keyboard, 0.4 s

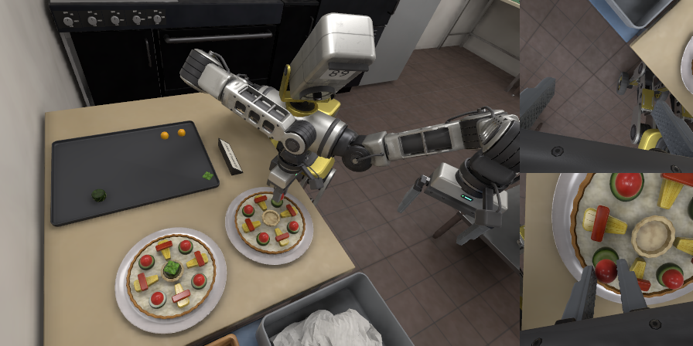R 142 609 476, -1 100 1, -59 0 -81, 24. L 412 441 307, 0 100 0, -84 0 54, 110. Base. Camera 675, 10 74 66, 99 -14 0

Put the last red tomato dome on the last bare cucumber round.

R> f15 w2 x1
